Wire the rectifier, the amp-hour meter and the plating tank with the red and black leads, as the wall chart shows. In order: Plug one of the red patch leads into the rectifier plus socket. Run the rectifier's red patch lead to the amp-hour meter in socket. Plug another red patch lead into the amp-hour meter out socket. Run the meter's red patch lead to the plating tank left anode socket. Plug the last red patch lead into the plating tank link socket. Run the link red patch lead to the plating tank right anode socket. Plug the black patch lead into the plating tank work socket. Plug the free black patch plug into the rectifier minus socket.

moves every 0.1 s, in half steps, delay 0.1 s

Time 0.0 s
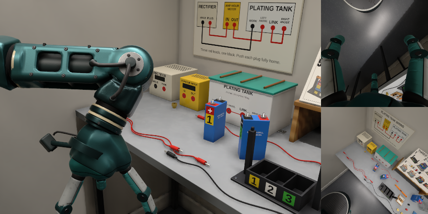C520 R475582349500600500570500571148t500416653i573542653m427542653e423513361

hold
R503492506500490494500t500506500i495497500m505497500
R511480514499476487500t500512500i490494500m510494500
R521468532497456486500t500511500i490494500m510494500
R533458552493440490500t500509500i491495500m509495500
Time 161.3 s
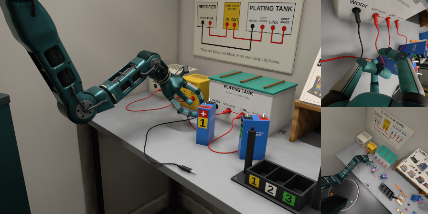C520 R530589486575565484508468406029t500529607i517510652m483510653e440568438

R471508463438446485500
R470508461439446489500
R470508459438444490500
R471506456438444492500
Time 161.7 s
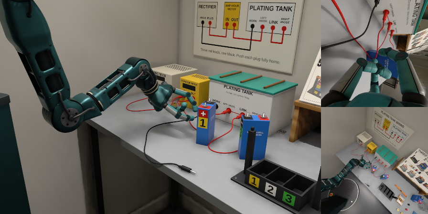C520 R523591478587549491535429439029t500529607i517510652m483510653e432571432

R471506454439444493500
R473502453438446494500
R475500452437446497500
R477498451437446499500
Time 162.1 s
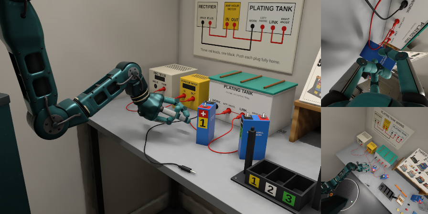C520 R517592467589544510544410501029t500529607i517510652m483510653e423573424

R479496450438446500500
R481494451436446501500
R485494454436446504500
R486496456437446508500
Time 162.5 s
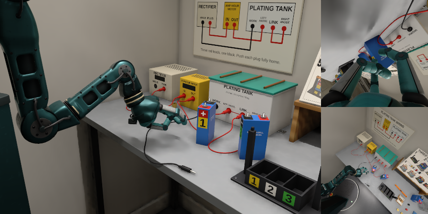C520 R512591458584550522535421551029t500529607i517510652m483510653e419573421

R488496457436446510500
R488496457434448511500
R491498458435448513500
R491500458436448515500
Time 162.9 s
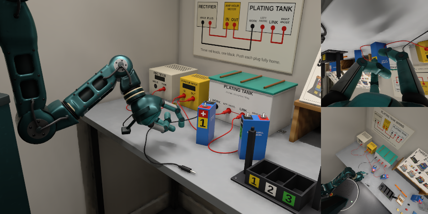C520 R509590449570567525510456589029t500529607i517510652m483510653e419573421

R492500455435448517500
R492500455435450517500
R495502456433452518500
R497502457434452520500
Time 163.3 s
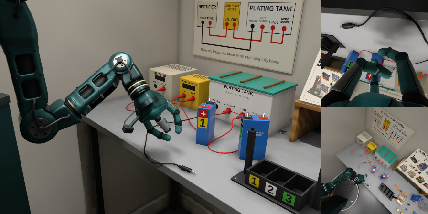C520 R507591439553584513476500597029t500529607i517510652m483510653e420573421

R500502458434454520500
R503502459436456519500
R506506466443460516500
R510512473455468512500
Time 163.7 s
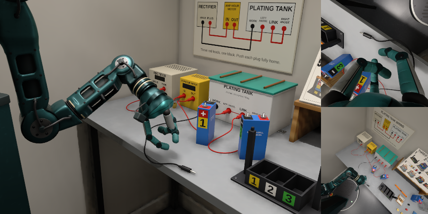C520 R507591428539590483440539569029t500529607i517510652m483510653e420573421

R509516482473482508500
R506514488488492503500
R503508496
hold
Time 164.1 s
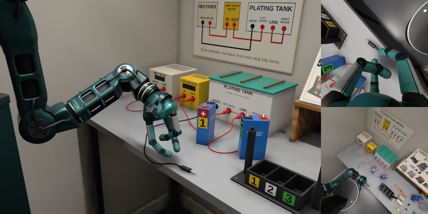C520 R509594424537588472430547554029t500529607i517510652m483510653e419573421

hold
hold
R507514492
R516528486500502500500
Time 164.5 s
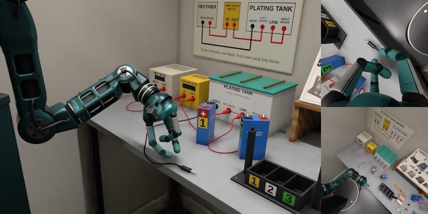C520 R509595424538588472430547554029t500529607i517510652m483510653e419573421

R519532484
R518526487
R511522490
R505518496
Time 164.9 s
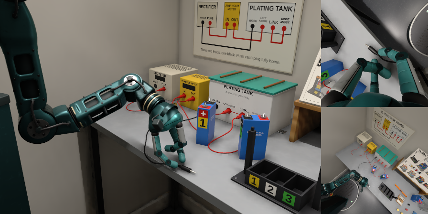C520 R513601421537588471430547554029t500529607i517510652m483510653e420573421

R499510498
hold
hold
R500502500i500500501
Ri491495500m509495500
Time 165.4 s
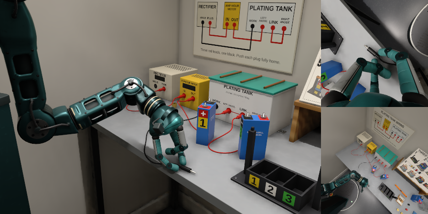C520 R513602421537588471430547554029t500529607i517510652m483510652e419573421

Ri483490491m517490492
Ri485491491m515491492
Ri489494492m510494493
R500500500
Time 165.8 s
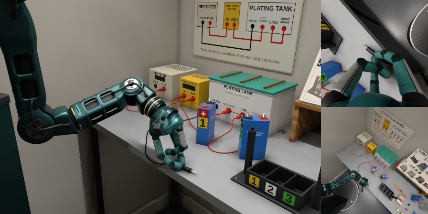C520 R513603421537588471430547554014t500529607i508504649m493504649e420573421

Rm508496496
Rt500500499m508496496
Rt500500498m507496496
hold
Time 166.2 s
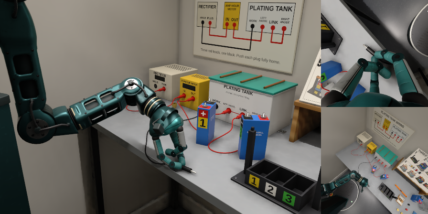C520 R513603421537588471430547554014t500529607i508504649m493504650e419573421

Rm507497496
hold
hold
R500490500
R500478500
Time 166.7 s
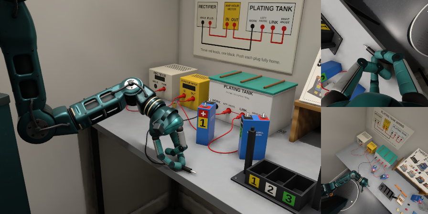C520 R513603421537588471430547554014t500529605i508504649m493504650e419573421

R500458500
R500448500
R501462502
hold
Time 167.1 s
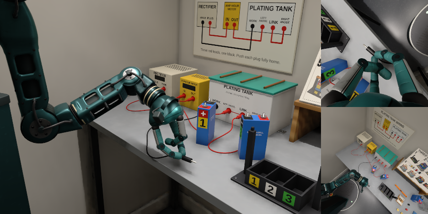C520 R513593421537588472430547554014t500529605i508504649m493504650e422573422

hold
hold
Ri483490487m516491487
Rt500500501m517490487
hold
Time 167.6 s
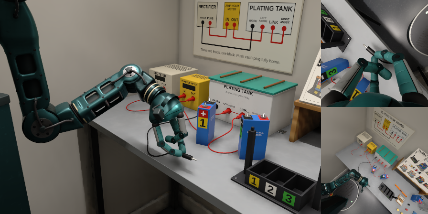C520 R513593421537588471430547554014t500529605i508504649m493504649e422573422

hold
Rt500500501
hold
hold
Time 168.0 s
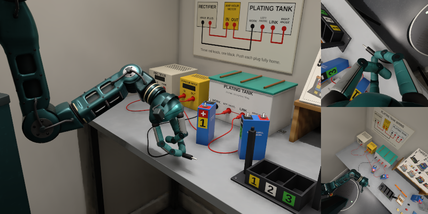C520 R513593421537588471430547554014t500529606i507504649m493504649e422573422

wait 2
R498478514499496503500
R494458534499490503500
R486458564502480504500
R480468589503470505500
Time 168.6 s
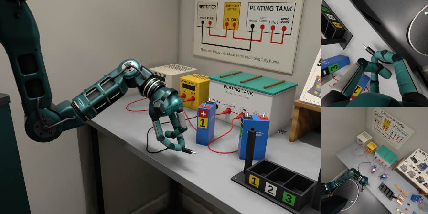C520 R512589424537589472428546552014t500529607i507504649m493504649e423572423

R475478602501466506500
R470486605501464506500
R466492605503464507500
R460494603503464505500
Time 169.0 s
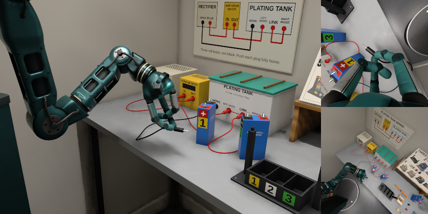C520 R507584445539590482416543534014t500529607i507504649m493504649e425572425

R457496600503464505500
R451498598503464505500
R449500597502464504500
R446500596502464504500
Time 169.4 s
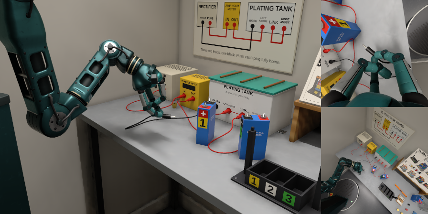C520 R498583466539592493409540511014t500529607i507504649m493504649e425572428

R445500595502466504500
R443500594502466504500
R441500594501466502500
R442500592501466502500
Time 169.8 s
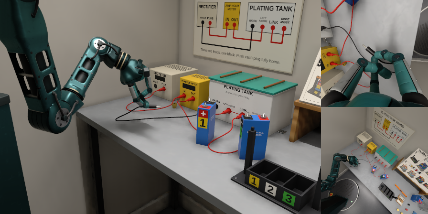C520 R486583487538592503408538488014t500529607i507504649m493504649e424572432

R443502594501466502500
R443502595502468499500
R446504596502470499500
R452504596502472499500
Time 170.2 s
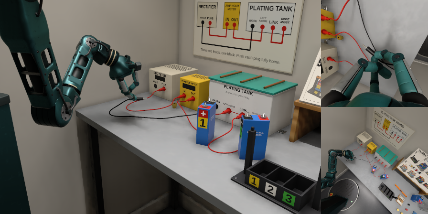C520 R473583507537592512414538466014t500529607i507504649m493504649e423571439

R461506600503474496500
R470508605505474496500
R483508605505478496500
R498510607505482497500
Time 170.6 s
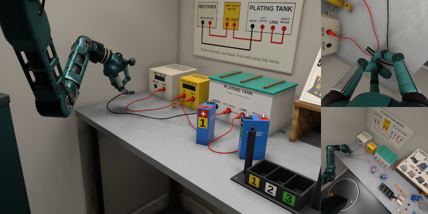C520 R464584529536591520423541450014t500529607i507504649m493504649e423568450

R517512607505484497500
R535516601505488497500
R553518592507492497500
R565520582507494497500
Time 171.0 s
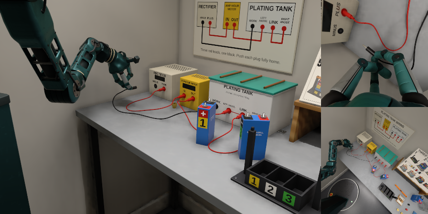C520 R467587551535590526430544443014t500529607i507504649m493504649e425561464

R565520562
R556518544
R538512524
R523508511503500501500
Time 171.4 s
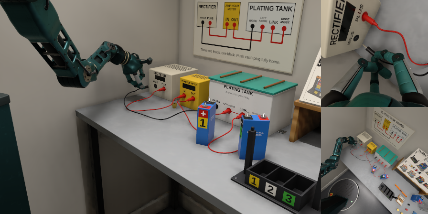C520 R479591566536589529433546442014t500529607i507504649m493504649e431552475

hold
hold
hold
hold
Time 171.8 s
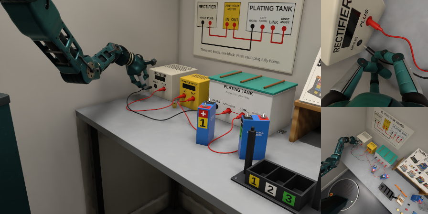C520 R482592567535589530432546442014t500529607i507504649m493504649e433551476

R505502506
R508502512
R510500511
R509500509
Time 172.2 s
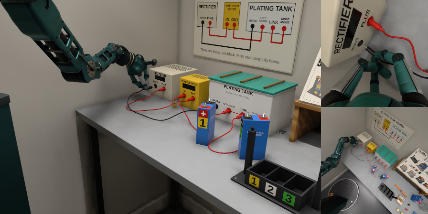C520 R483593569535589530432546443014t500529607i507504649m493504649e434549478

R508500507
R506498504
R504498503
hold
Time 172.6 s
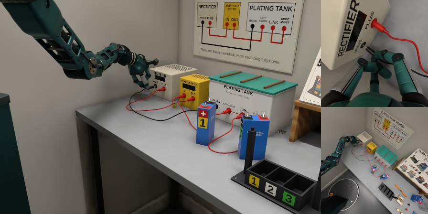C520 R484593570535589530432546443014t500529607i507504649m493504649e435548479

hold
hold
R502496499
R504492500
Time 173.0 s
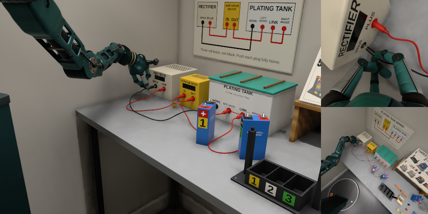C520 R484593570535589530432546443014t500529607i507504649m493504649e435548479

R505494502
R509496505
R511498508
R513500509
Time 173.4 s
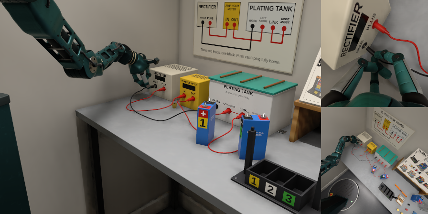C520 R484592571535589530432546442014t500529607i507504649m493504649e435547480

R511500510
R513498509
R513496509
R514496511
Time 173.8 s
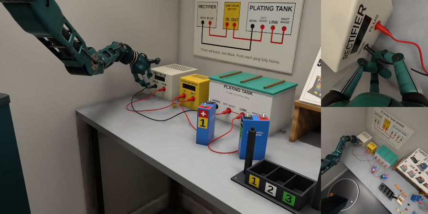C520 R486592572535589529432546442014t500529607i507504649m493504649e436545481

R516494510
R516492510
R511496508
R511498508
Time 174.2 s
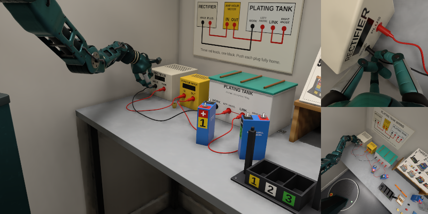C520 R487592572535589529432545442014t500529607i507504649m493504649e437544482

R513500509
R513502509
R513500509
R513498509
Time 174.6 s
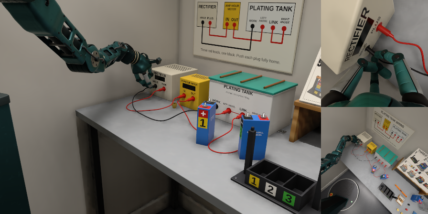C520 R487592572535589529432545442014t500529607i508504649m493504649e437543483

hold
hold
R507498506
R503498501
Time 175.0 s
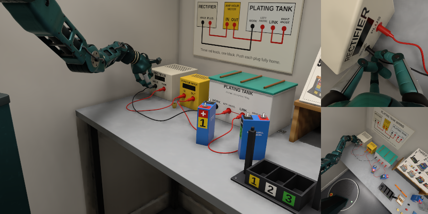C520 R487592572535589529432545442014t500529607i508504649m493504649e437544483

R498500496
R495500494
R495500494
hold
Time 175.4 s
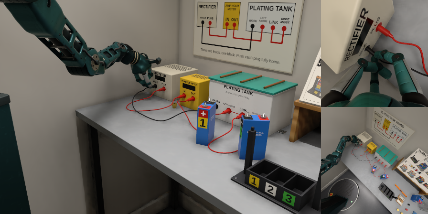C520 R487592572535589530433546443014t500529607i507504649m493504649e436546481

R494500496
hold
Ri501501499m499500499
Ri509505499m491505499
R496500495
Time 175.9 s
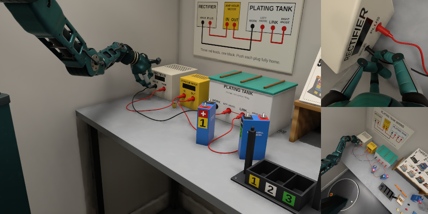C520 R486592572535589530432546443016t500529607i509505648m492505648e436546481

Rt500500499i510506499m491505499
Rt500500498i507504503m492505503
Ri503502504m496502504
Ri500500504m499501504
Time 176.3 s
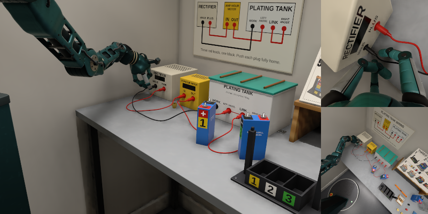C520 R486592571535589530432546443031t500529605i518511649m482510649e436546480

Ri498499502
Rt500500501i498499501
Rt500500502
hold
hold
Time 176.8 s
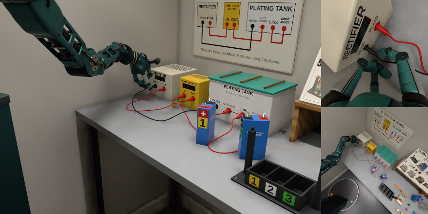C520 R486592571535589530432546443030t500529606i517510652m482510652e436546480

R491476491
R482452480
R469432462503504501500
R464424448503506501500
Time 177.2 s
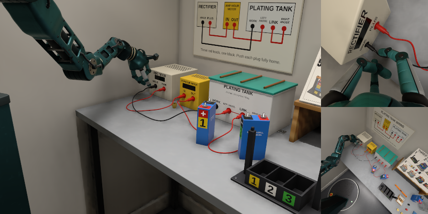C520 R483585569535588530432547443030t500529607i517510652m482510652e434549478

R464422437502506504500
R467422434502504504500
R467424431502502504500
R467426430502502504500
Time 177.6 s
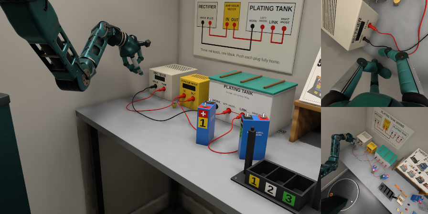C520 R475567554535588532430547447030t500529607i517510652m482510652e430557470

R466428428502502504500
R468428427502502504500
R468428427502502504500
R468426429502504504500
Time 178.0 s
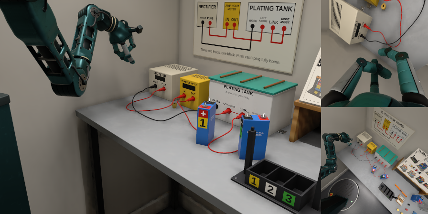C520 R468553540533588534428547448030t500529607i517510652m482510652e428558467

R468426429503504505500
R469428430503502505500
R474440439502500504500
R480454452502500504500
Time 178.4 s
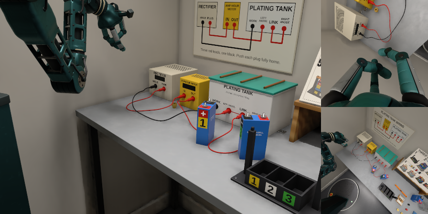C520 R462538525531588536426546451030t500529607i517510652m482510652e427557470

R487470468
R494482483501500502500
hold
hold
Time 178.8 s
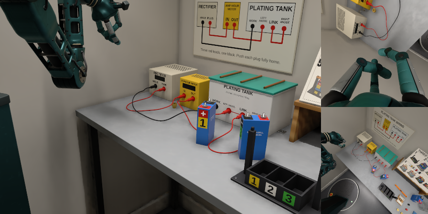C520 R459532519530588538426546451029t500529607i517510652m482510652e427554474

hold
Rt500468538i501500501
Rt500449543i505503500m495503500
Rt500445536i510506500m490506500
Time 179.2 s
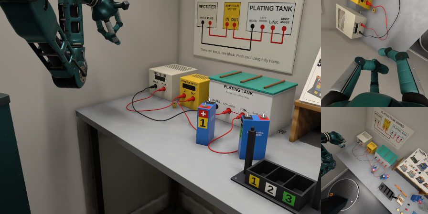C520 R459532519530588538426546451014t500505639i518510653m482511652e427554474

Rt500464513i514508500m486508500
Rt500473504i516509500m485509500
Rt500479501i516510500m484509500
Rt500480501i517510500m484509500
